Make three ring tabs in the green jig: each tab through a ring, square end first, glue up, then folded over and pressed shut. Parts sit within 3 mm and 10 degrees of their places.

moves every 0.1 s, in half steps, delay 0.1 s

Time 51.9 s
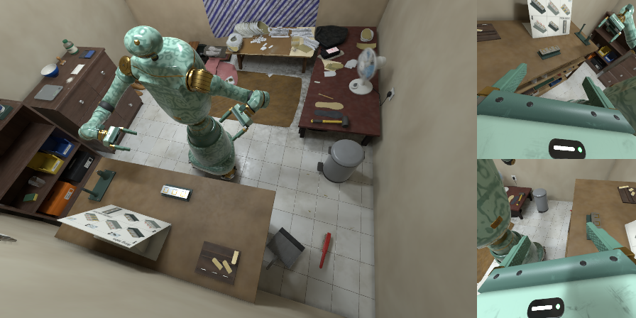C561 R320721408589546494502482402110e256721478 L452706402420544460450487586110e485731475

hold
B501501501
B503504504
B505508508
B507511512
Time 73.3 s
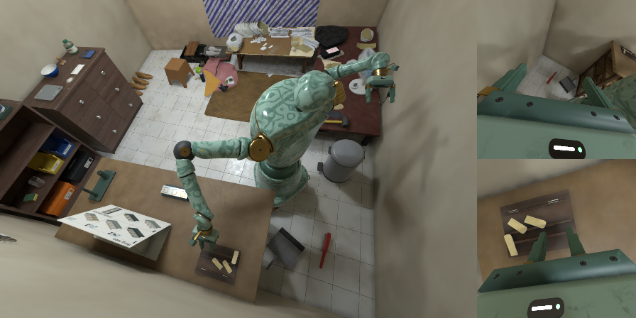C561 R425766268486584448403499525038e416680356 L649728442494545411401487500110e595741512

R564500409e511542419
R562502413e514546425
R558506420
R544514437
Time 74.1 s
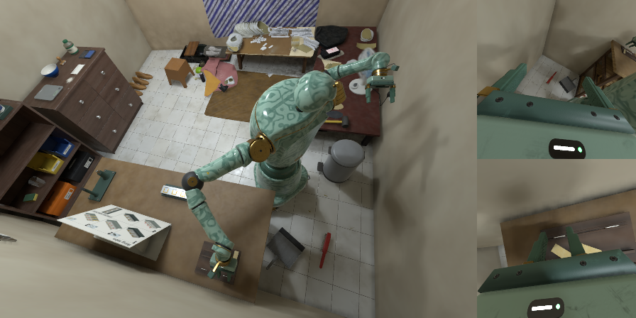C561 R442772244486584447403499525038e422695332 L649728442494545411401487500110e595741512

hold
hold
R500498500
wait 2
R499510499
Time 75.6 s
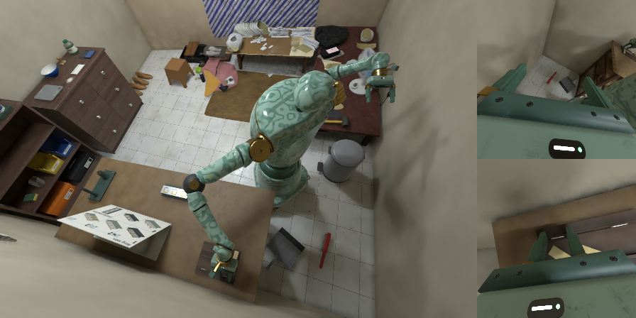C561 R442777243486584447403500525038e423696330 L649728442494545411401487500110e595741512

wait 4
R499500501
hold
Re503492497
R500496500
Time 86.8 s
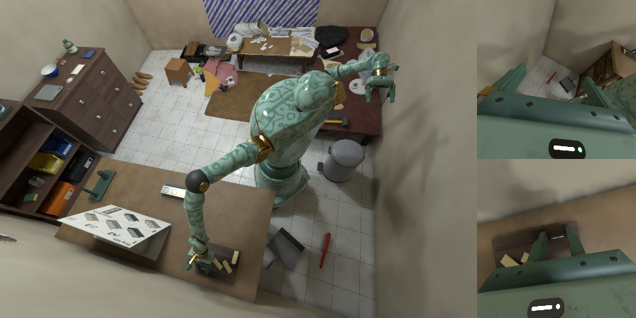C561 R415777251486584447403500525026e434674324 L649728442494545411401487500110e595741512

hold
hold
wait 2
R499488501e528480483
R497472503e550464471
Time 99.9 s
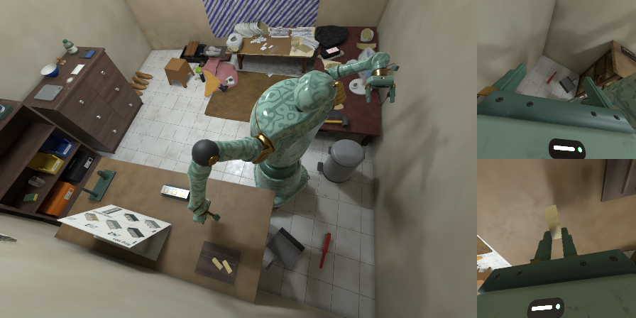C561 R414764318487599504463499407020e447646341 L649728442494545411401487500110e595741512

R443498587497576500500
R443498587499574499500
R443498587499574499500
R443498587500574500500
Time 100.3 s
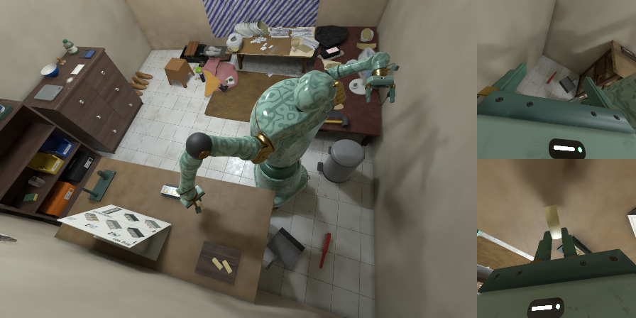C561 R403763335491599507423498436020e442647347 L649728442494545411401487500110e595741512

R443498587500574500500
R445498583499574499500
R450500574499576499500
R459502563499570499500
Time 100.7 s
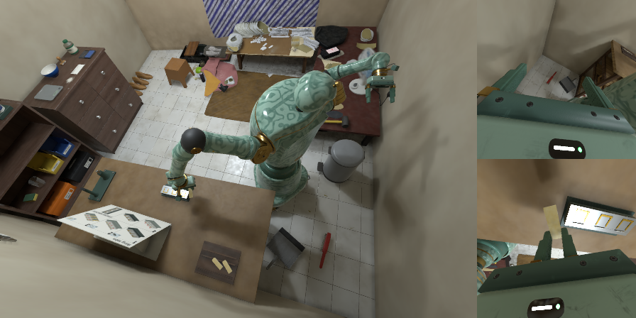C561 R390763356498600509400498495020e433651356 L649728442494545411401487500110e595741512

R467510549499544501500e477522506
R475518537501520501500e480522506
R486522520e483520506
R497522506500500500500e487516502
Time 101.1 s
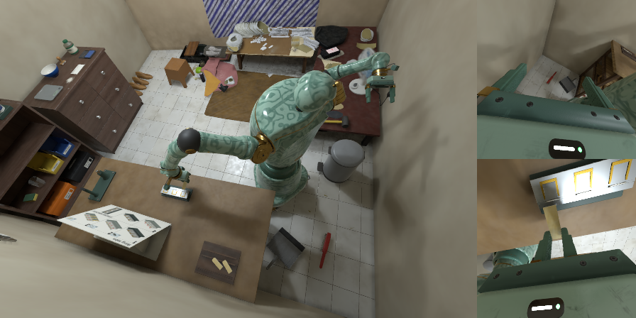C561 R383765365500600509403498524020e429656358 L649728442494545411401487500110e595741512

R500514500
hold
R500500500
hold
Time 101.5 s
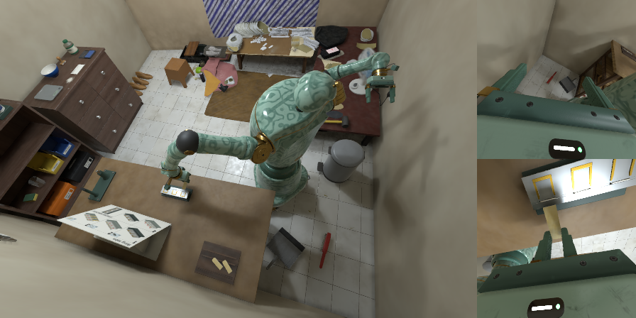C561 R383768366500600509403498524020e428657358 L649728442494545411401487500110e595741512

R500500500
R501508499
R500514497497500500500
R501516499
R501512501
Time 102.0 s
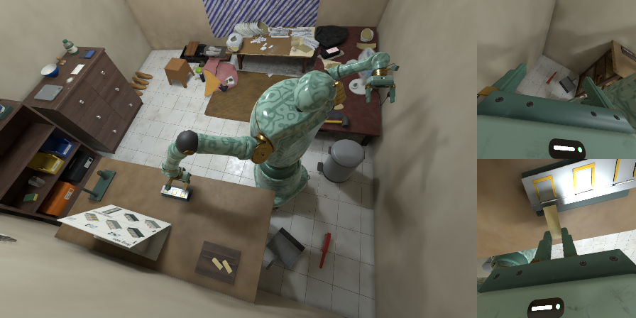C561 R383770365500600507403499524020e427658358 L649728442494545411401487500110e595741512

R501508499
R497504494
R496502490
R496500487
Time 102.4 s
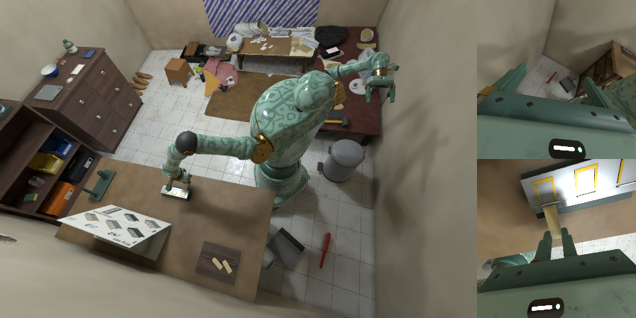C561 R383772364500600507403499524020e426660358 L649728442494545411401487500110e595741512

R496500485
R494500480497498500500
R495500479494498500500
R497502480493500502500
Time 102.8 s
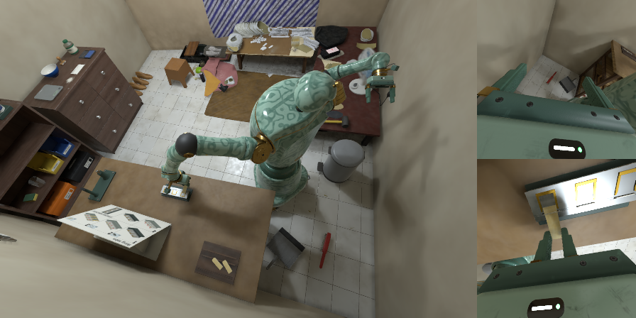C561 R382772361500600506403499523020e426660357 L649728442494545411401487500110e595741512

R496502485
R497500489496500501500
R498500493496500501500
R500502497493500502500
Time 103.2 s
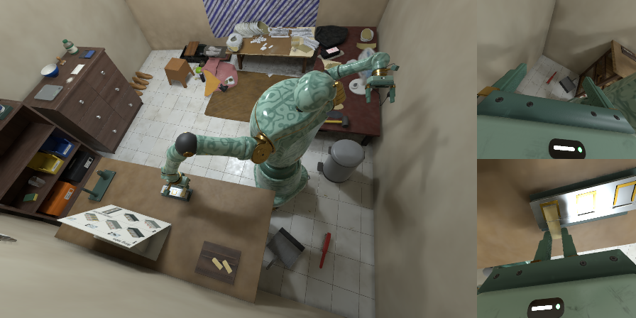C561 R381772357499600502403498523020e426660358 L649728442494545411401487500110e595741512

hold
hold
hold
R500500500500500500510
R500500500500500500509
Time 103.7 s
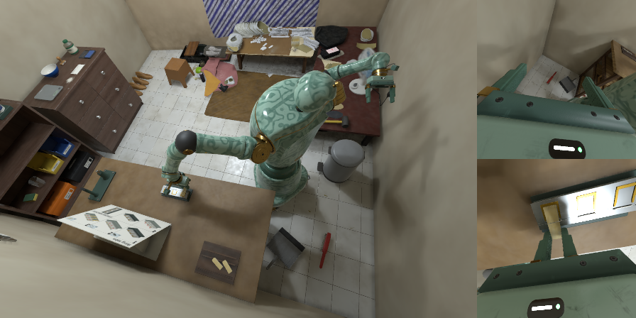C561 R381773357499600500403499523020e425660360 L649728442494545411401487500110e595741512

hold
hold
hold
hold
R499486501
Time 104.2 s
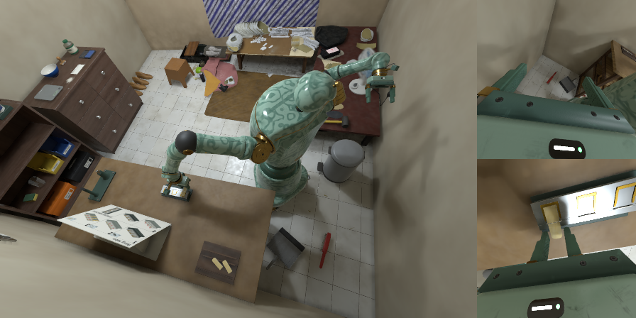C561 R381773357499600500403499523029e425660360 L649728442494545411401487500110e595741512

R501472499
R511464480500498500500
R521468459500492497500
R530480437499482496500
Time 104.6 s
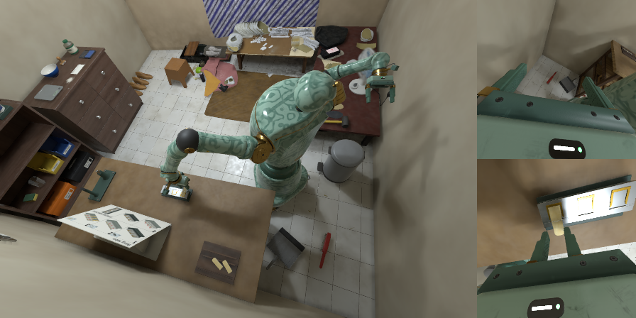C561 R383767354499600500402499522029e428657359 L649728442494545411401487500110e595741512

R537492424497474494500
R543498413496472493500
R547500406496472490500
R548502404497472492500
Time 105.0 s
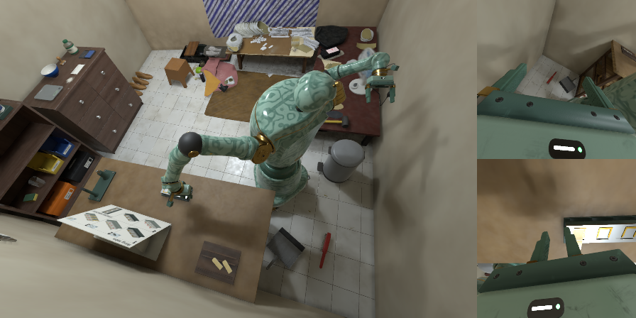C561 R391765338503600498400503503029e432654353 L649728442494545411401487500110e595741512

R545502405496472493500
R547500406496472493500
R547500406496472493500
R548500404496472493500e511512460
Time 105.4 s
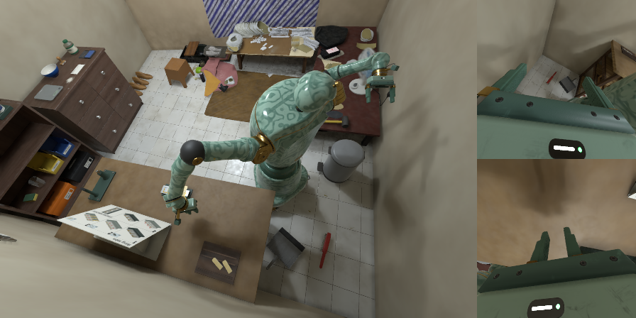C561 R403766315510600498403509480029e435656343 L649728442494545411401487500110e595741512

R548500404494472492500e509516459
R548500404494472492500e506520462
R547500406496472493500
R547500406496472493500
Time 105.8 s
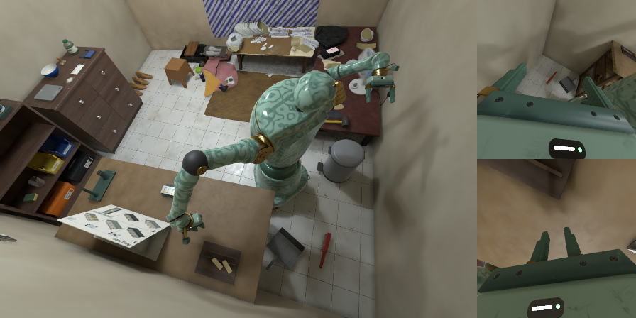C561 R413766294516599498410514459029e437660334 L649728442494545411401487500110e595741512

R545500405496472493500
R547500406496472493500
R547500409496474493500
R541502417496472493500
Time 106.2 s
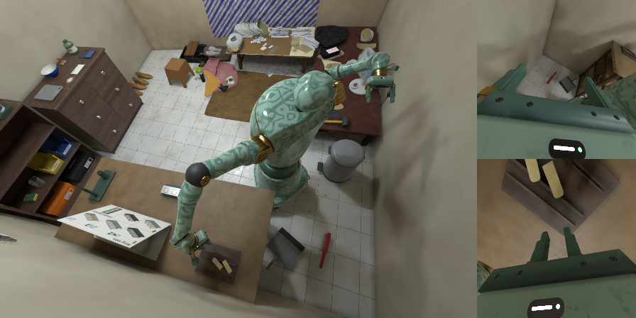C561 R423766274521598500421517441029e438668325 L649728442494545411401487500110e595741512

R534504430496474493500
R526514447496484496500
R518522464
R507526482
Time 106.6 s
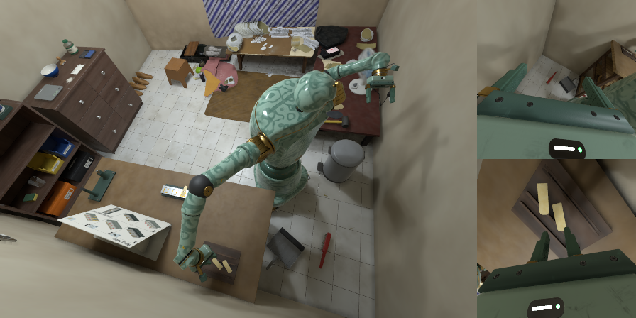C561 R429769263524597501430519431029e438676320 L649728442494545411401487500110e595741512

R501524493
R500514500499500499500
hold
hold
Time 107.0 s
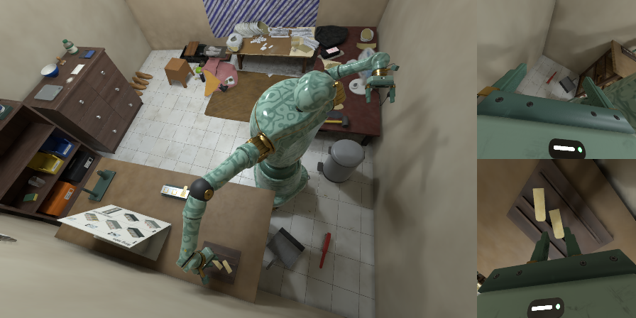C561 R430773261525597501430519431029e437680318 L649728442494545411401487500110e595741512

R500500500
hold
R501500499
R507498496500498500500 B500501497
R514498491500496500500 B500501493
R522498486500496500500 B500501490
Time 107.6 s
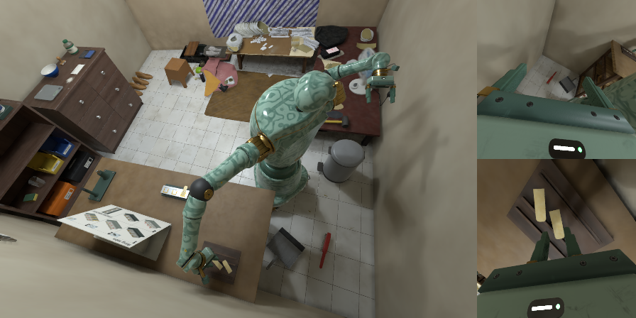C561 R430773261525597501430519431029e437681318 L649728441494545411401487501110e595741512

R527500478500496500500e515504484 B500502488
R531500477500494500500 B499503485
R539498474500492500500 B499503482
R542498471500492500500 B500503480
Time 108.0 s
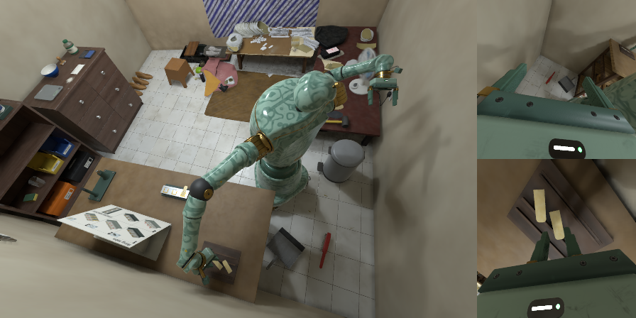C561 R430773261525597501430519431029e436682319 L650728436489545411401487505110e600741509

R545500468500492500500 B500504479
R546500467499492501500 B499504478
R546496467497492500500 B499504478
R546496467499490499500 B499504478
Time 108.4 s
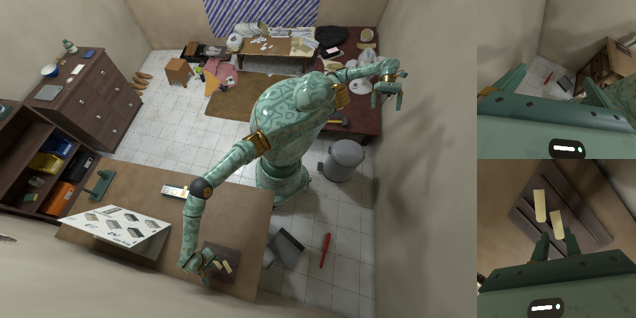C561 R430773261524597501430518431029e435684320 L652728430484545412401487511110e605741506

R546500467500490500500 B499504478
R545500468500492500500 B500503479
R541498473499494499500 B500503481
R536498474499494499500 B499503482
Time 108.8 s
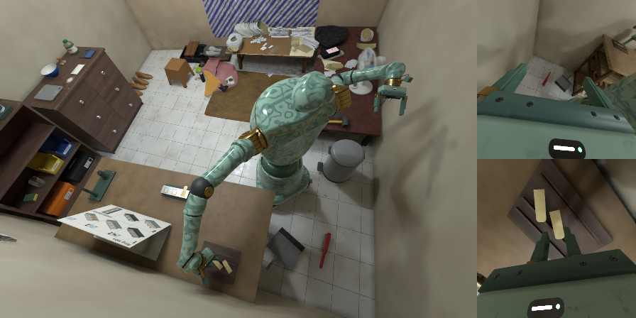C561 R430773261524597501430519431029e436686322 L653728422478545413402487518110e612741501

R531498477500494500500 B499503484
R525498483500494500500 B500502488
R520500486 B500501491
R513498490 B500501494
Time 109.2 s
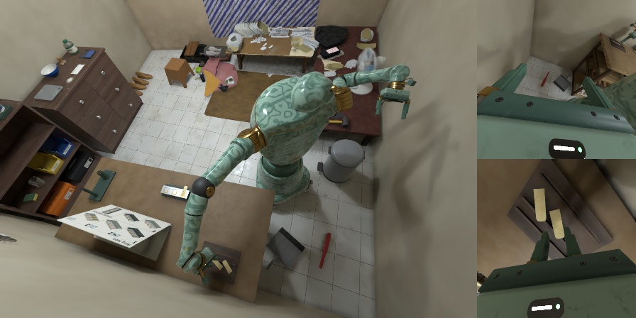C561 R430773261525597501430519431029e436687322 L653728417475545414403487522110e615741498

hold
hold
R500500500
hold
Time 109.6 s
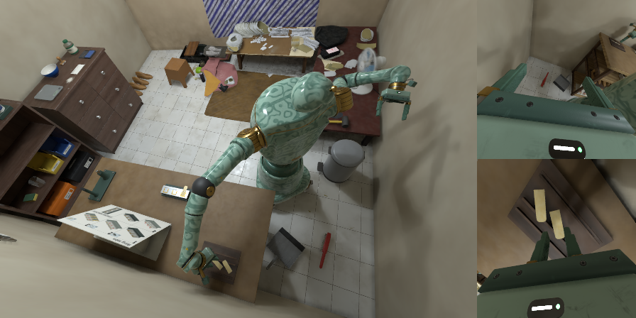C561 R430773261525597501430519431029e436687322 L653728417474545414403487522110e616741498

hold
hold
R499508501
R497516503
R499518504
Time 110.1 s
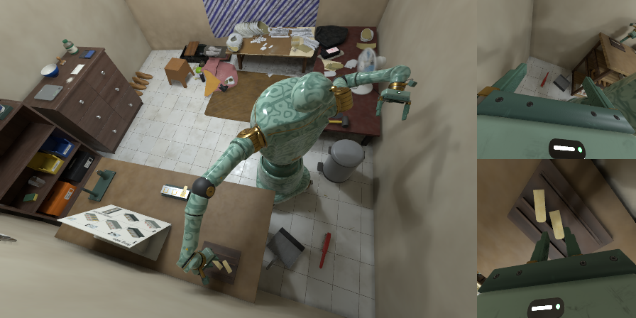C561 R430774261525597501430519431029e436688322 L653728417474545414403487522110e616741498

R500518503
R499514501
R499510501
hold
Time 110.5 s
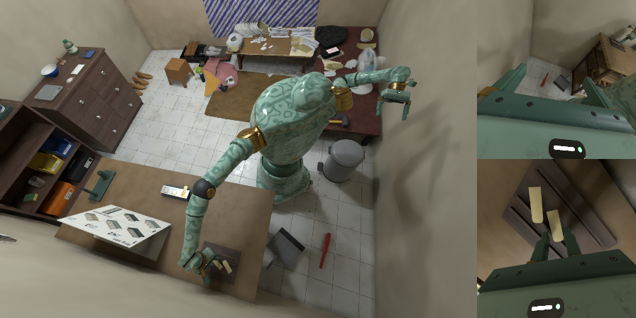C561 R430777261525597501430519431029e436690322 L653728417474545414403487522110e616741498

R500502500
hold
hold
R500498500500500500487
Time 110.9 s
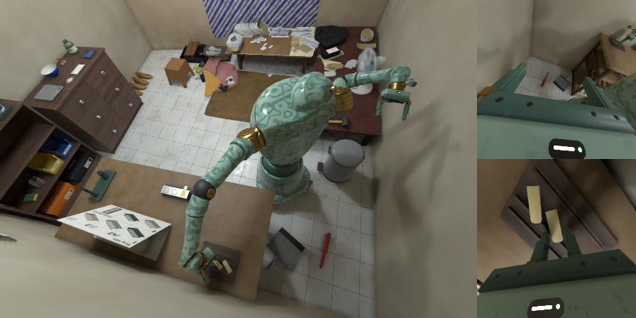C561 R430778261525597501430519431029e436691322 L653728417474545414403487522110e616741498

hold
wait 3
R501500501
hold
hold
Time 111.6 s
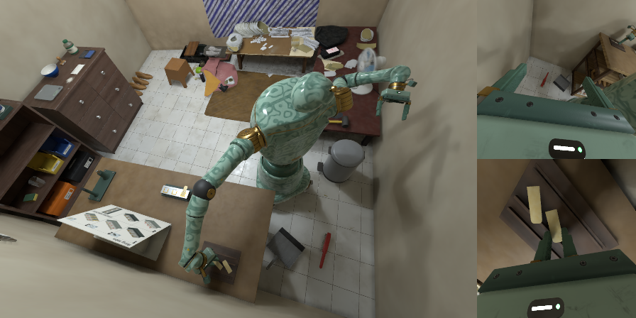C561 R430778261525597501430519432020e436691322 L653728417474545414403487522110e616741498

hold
R499484501
R497466503
R492448514
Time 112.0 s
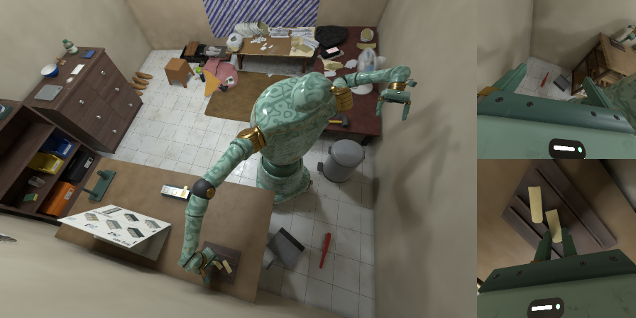C561 R429775261525597501430519432020e436688323 L653728417474545414403487522110e616741498

R485440530500502500500
R473454551500512503500
R460476570500522506500
R450492586500528506500e463446570
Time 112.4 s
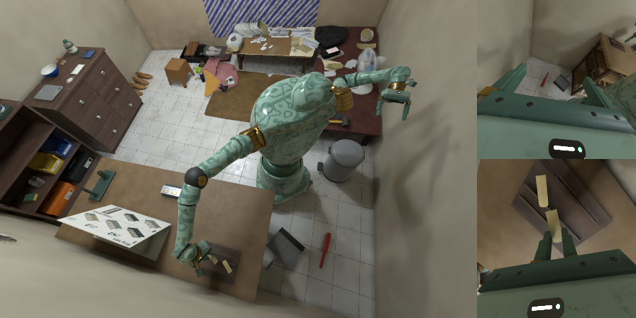C561 R424765271522597498424516437020e428677334 L653728417474545414403487522110e616741498

R448498594499528504500e473446568
R446500598499528504500
R445498597501528504500
R445498597501526504500
